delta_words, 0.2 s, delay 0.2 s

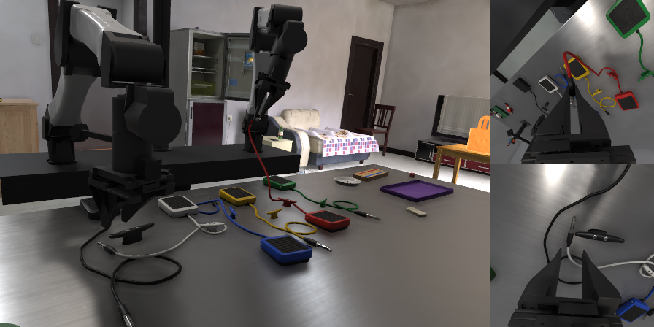R -194 225 543, -1 100 0, 60 1 80, 33. L 39 81 925, -27 95 -18, 96 28 6, 9. Camera 1088, 2 22 98, 100 -7 0

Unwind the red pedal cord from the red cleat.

R tipaway 0 L right 46 down 30 away 75 tipaway 3 cw 10 tipright 4 close 9
